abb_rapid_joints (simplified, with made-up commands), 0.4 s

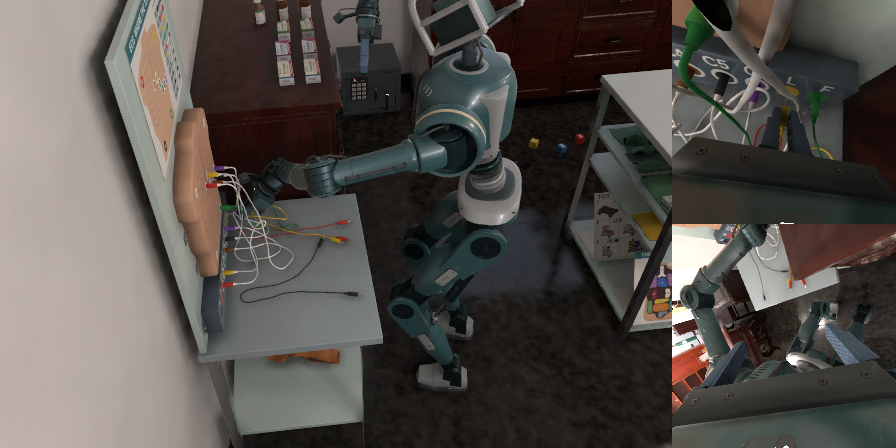R joints -25 131 52 120 -23 60 -143, 324 -88 1177, -5 60 -80, 17 -79 -59, 110. L joints 83 28 -116 77 39 -56 -80, 644 213 814, 65 23 -73, 34 -94 1, 11. Torso joints 381. Base. Camera -22 1460 2028, 21 -71 -68, -97 -24 -4
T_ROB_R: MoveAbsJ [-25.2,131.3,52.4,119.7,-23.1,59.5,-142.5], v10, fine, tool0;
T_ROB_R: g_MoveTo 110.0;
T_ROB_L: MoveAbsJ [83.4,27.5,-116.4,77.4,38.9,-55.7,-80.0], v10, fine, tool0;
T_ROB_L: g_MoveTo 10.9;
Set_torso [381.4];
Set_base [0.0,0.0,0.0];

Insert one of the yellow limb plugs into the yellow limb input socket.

T_ROB_L: MoveAbsJ [83.1,26.7,-116.3,75.0,40.0,-54.8,-81.7], v30, fine, tool0;
T_ROB_L: g_MoveTo 0.0;
Set_base [-0.1,0.0,0.0];
